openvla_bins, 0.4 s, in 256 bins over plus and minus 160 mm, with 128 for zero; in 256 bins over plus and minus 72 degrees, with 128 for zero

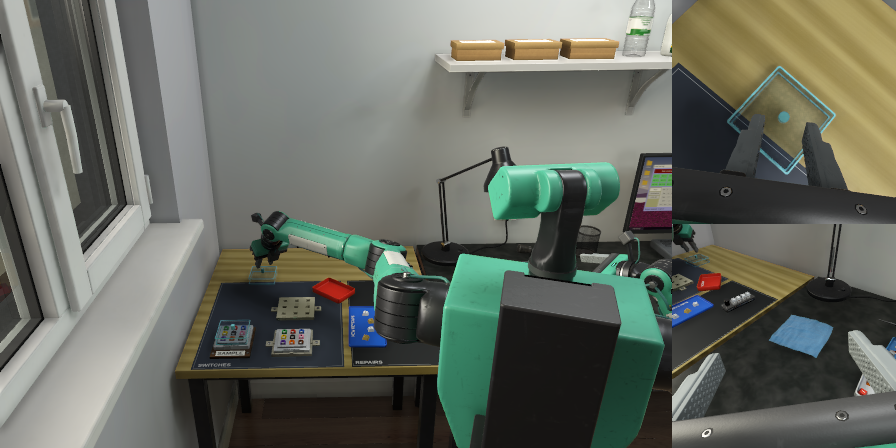R 600 114 1362, -58 -2 81, 74 -44 51, 110. L -237 127 1783, -27 57 77, 85 -22 47, 34. Base. Camera 924, -1 -91 -42

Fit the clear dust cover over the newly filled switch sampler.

128 128 128 128 128 128 255 121 142 147 128 128 128 79 128 128 128
